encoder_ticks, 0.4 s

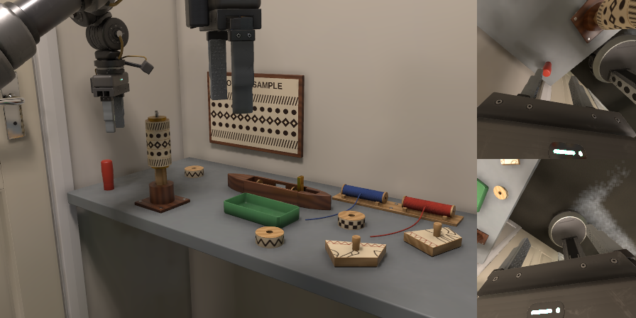R joints 152 -14 -131 87 -26 62 -154, 452 61 300, 0 0 -100, 0 -100 0, 110. L joints 126 22 92 98 69 30 -55, 312 670 168, 0 0 -100, -34 -94 0, 52. Torso joints 598. Base. Camera 330 -474 366, 23 94 -25, 97 -24 -2
3783,1889,552,3038,1753,2755,292,110,3480,2298,3094,3158,2829,2395,1424,52,598,0,0,2048

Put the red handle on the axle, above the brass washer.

3782,1889,552,3038,1753,2755,292,110,3428,2375,3095,3121,2839,2339,1230,52,598,0,0,2048
